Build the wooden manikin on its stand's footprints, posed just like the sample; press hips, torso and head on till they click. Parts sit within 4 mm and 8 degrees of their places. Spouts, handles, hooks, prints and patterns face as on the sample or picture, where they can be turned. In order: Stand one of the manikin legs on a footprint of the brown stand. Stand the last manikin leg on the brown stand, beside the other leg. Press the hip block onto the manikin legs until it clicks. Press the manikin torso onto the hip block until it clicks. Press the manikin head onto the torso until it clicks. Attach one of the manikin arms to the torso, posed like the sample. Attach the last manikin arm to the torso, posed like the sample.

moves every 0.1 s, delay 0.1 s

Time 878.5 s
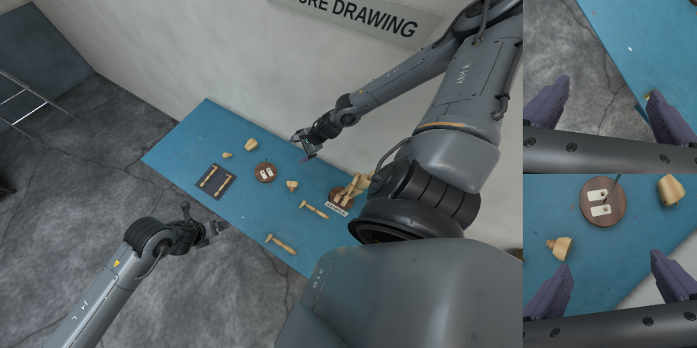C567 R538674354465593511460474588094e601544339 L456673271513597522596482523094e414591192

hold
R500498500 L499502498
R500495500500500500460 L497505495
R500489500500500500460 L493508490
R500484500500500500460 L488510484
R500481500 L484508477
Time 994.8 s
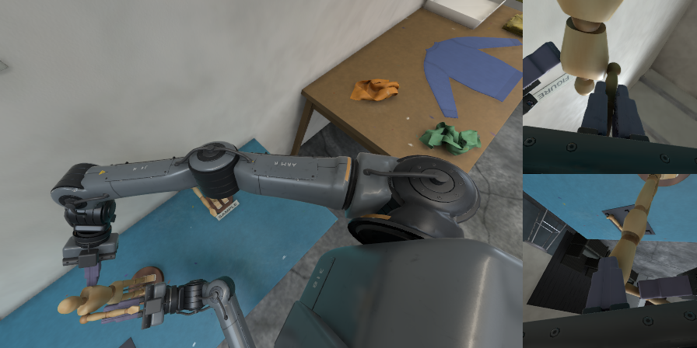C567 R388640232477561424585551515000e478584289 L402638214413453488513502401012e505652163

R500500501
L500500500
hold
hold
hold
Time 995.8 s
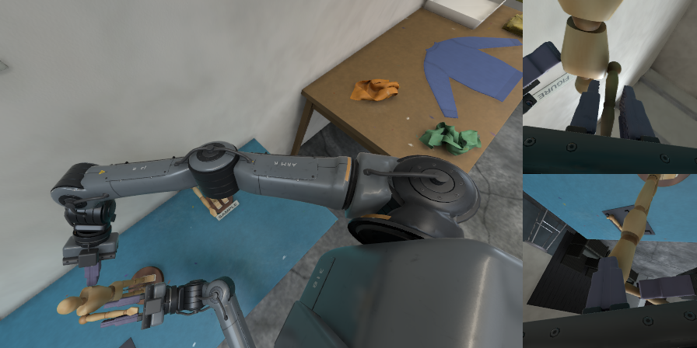C567 R388639232477561424585551515000e478584289 L402638214412453488513501401026e506651163

R497486513502501504500 L512510502499501498500
R495477514504503507500 L509515501498502495500
R493468514505504510500 L503521498497504491510
R493459514506505513500 L495526492495507485500
R493454513507507516500 L489529484492509481500
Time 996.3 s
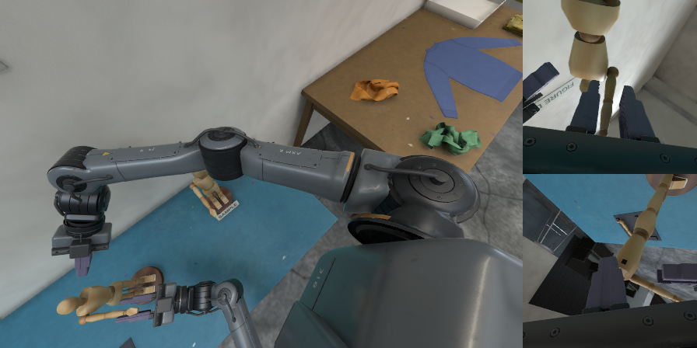C567 R385627240466562430578560515000e483584304 L406647214407463494508496400026e510650155

R496452513506509517500 L487529474491511479500
R501452515505511517500 L489529467491511478500
R505453517504513518500 L491527461492511478500
R509454519503514518500 L493524458492510478500
R513456521501516517500 L495521455492510479500e483461434
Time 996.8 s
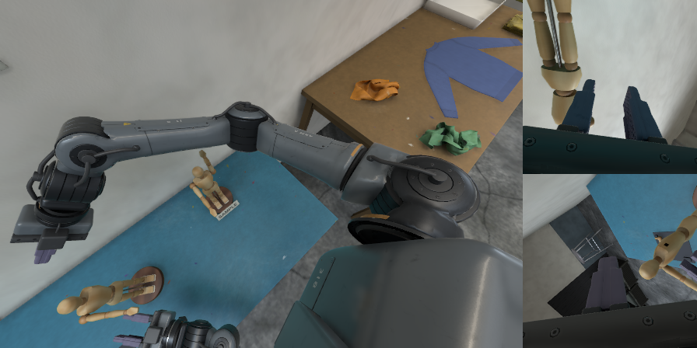C567 R385603248436554445560580509000e492587318 L401662200401500515485483403036e509642129

R516459523500518517500 L495520453493509480500e476452435
R519463524498519516500 L495518451493509481500e472443439
R522468525496520515500 L495517451492509481500
R523475527495521514500 L494516452492509481500
R523482527493521513500 L492514454493509481500e465432467
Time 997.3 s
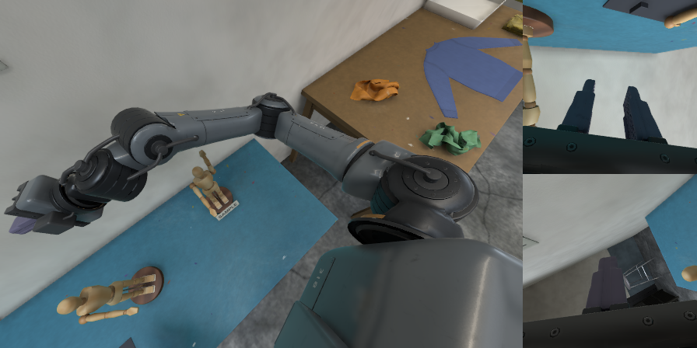C567 R395581262408529473532594491000e506593331 L398673173413539530460480410036e495614095

R519490522493517510500 L491512462493508482500e487457483
R516497517494513507500 L491511468494507484500e507485494
R513499515495510505500 L491511469494508484500e505496498
R510500512496508504500 L486512467493510481500e485498500
R506501508497506503500 L480512467491510478500e465499503
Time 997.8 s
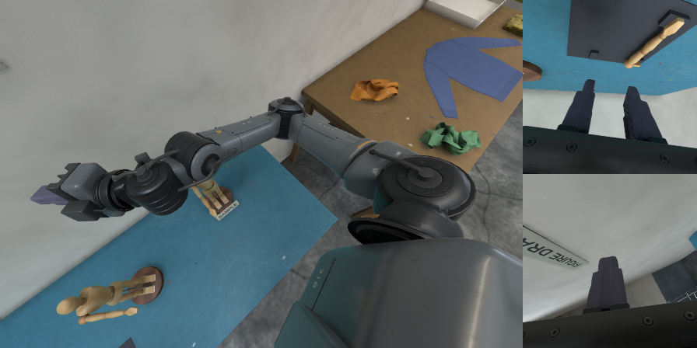C567 R405576273401511500511596473000e516600336 L393679152436569535441485421036e489594085

R502501504498504501500 L477510474492509479500e454501507
L480508483493508482500e452501510
R500500500 L486506491495506487500e461498509
L491503495497504492500e472496507
L496501498498502496500e486498504
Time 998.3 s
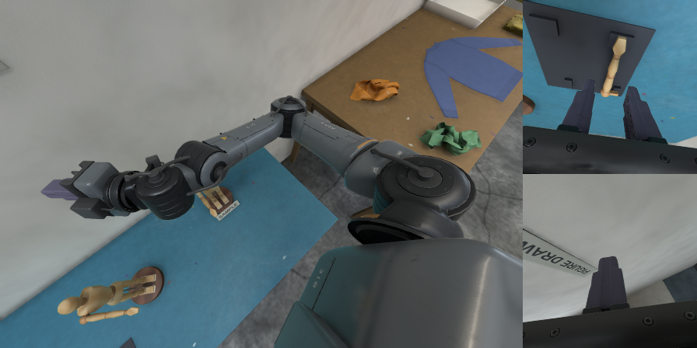C567 R407576275401509506507595470000e518600337 L383685140470590532426500433036e465593089

Le496499501
L501501500
hold
L499501500
L499503501
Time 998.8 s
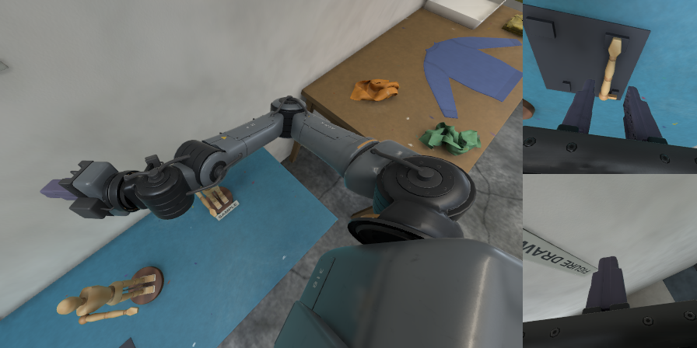C567 R407576275401509506507595470000e518600337 L382685139473591531425500434036e464593090

L499507502
L498513503
L497518504
L496522505
L497523506500500501500
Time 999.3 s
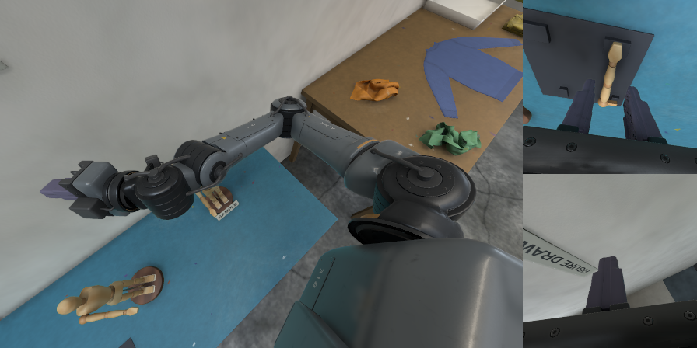C567 R407576275401509506507595470000e518600337 L381692141473591531425500434036e460595092

L497520505
L498516503
L499510502
L499505501
hold
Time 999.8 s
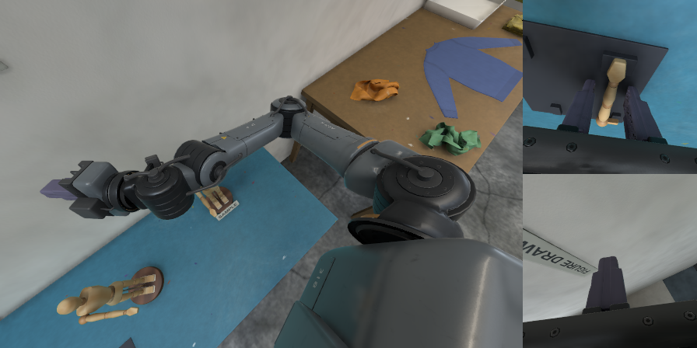C567 R407576275401509506507595470000e518600337 L380701143472591531425500434036e458600095

L500500500
hold
hold
L500500500500500500463
hold
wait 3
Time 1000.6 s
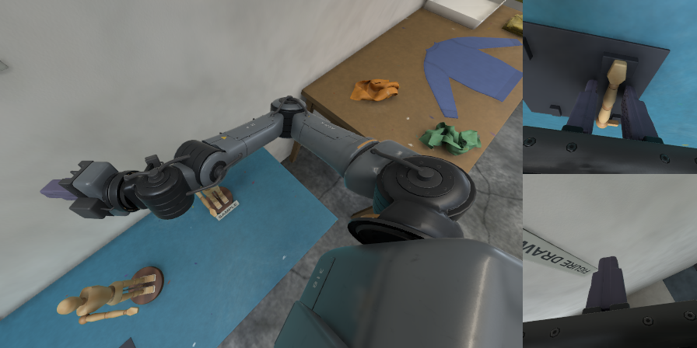C567 R407576275401509506507595470000e518600337 L380701143472591532425500434017e458600095

hold
L500499500
L500495501
L500489500
L500481500
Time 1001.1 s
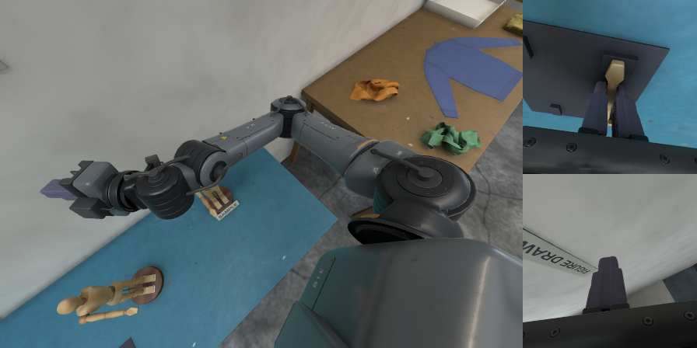C567 R407576275401509506507595470000e518600337 L380700143472591531425500434012e458599095

L500477500
L500481500e500487495
L500487500
L500493500
hold
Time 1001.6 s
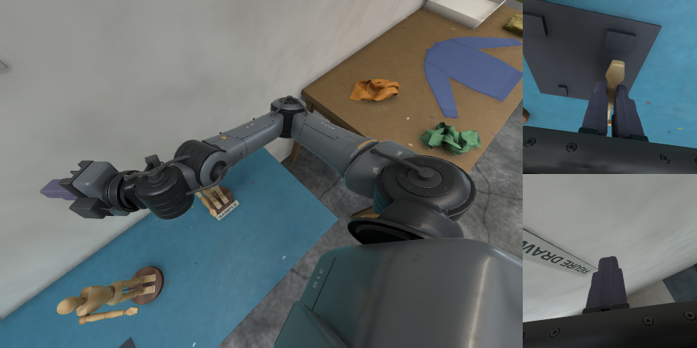C567 R407576275401509506507595470000e518600337 L380690143472591531425499434012e459593092

hold
hold
R503504496500498499500 L503499506502499497500
R508509491500495496537 L508497513503497494500
R515517487499493494500 L514495522505494491500
